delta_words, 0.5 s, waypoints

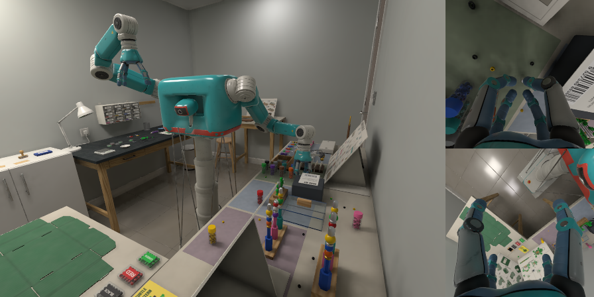R -365 -21 917, 0 100 0, 85 0 -53, 126, tips 0 -73 123, 72 0 123, 0 72 123, -72 0 123. L 369 450 955, -7 99 -11, 62 -4 -79, 20, tips 0 17 123, 16 0 123, 0 -16 123, -17 0 123. Base. Camera 496, -1 29 96, 100 5 0

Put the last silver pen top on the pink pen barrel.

R right 0 L left 6 down 34 near 10 tipright 1 open 1t500500500i501500500m500499500r500500500
